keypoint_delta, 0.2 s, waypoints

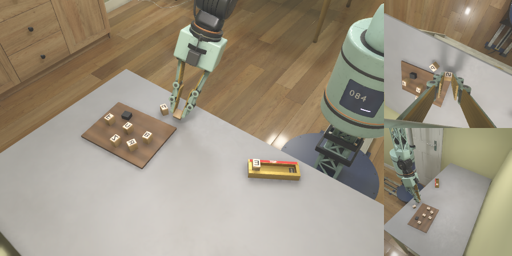R -49 672 700, -31 93 -20, 90 22 -38, 25. Base. Camera 730, -2 74 67, 100 2 0

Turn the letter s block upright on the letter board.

R490493469528512549507508565 B500500500
